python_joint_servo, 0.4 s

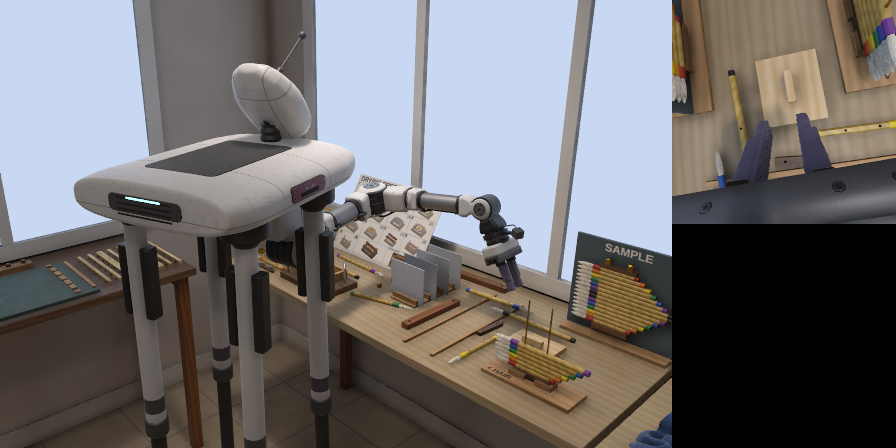R joints 7 97 84 94 80 66 6, 512 -542 944, -15 -46 -87, -95 31 0, 26. Torso joints 572. Base. Camera -1072 -856 1665, 83 45 -33, 48 -88 -1
arm.servo_j([0.130, 1.691, 1.464, 1.647, 1.391, 1.160, 0.107])
arm.gripper.move(0.026)
torso.move(0.572)
base.move(0.000, 0.000, 0.000)

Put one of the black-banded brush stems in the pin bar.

arm.servo_j([0.066, 1.592, 1.526, 1.497, 1.405, 1.150, 0.324])
